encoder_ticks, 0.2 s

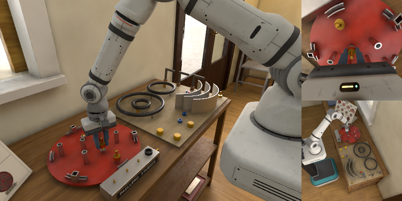R joints -26 55 95 -2 29 -132, 576 244 61, 3 -1 -100, 34 94 0, 24. Torso joints 576. Base. Camera 96 593 535, 52 -72 -46, -81 -59 0
1754,2672,3131,2020,2377,544,24,576,0,0,2048

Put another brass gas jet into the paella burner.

1750,2678,3134,1995,2362,567,0,576,0,0,2048
